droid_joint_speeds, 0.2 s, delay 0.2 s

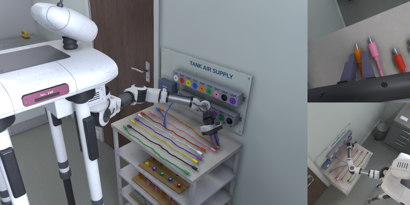R joints -27 80 95 79 -105 -62 52, 798 -250 18, -6 -50 -86, -99 14 -1, 12. Torso joints 664. Base. Camera -256 -932 924, 59 66 -47, 75 -66 0

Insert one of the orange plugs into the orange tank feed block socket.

[-0.14, 0.29, -0.03, 0.37, 0.10, 0.17, -0.84, 1.00, 0.003, 0.000, 0.000, 0.00]
